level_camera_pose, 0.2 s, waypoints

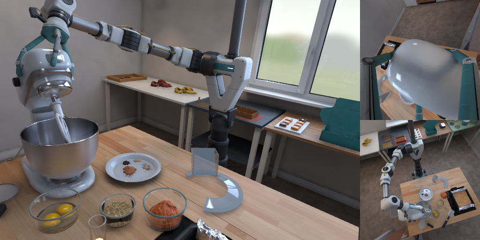R -385 139 684, 12 73 -67, -58 60 55, 131, tips 0 -71 200, 64 34 199, -65 33 200. Base. Camera 493, 3 34 94, 100 -8 0
R404535421512573433442560555131t500500500i500500500m500500500 B500500500

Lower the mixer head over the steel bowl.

R407540418501582442435545562116t499535500i454484501m556477495
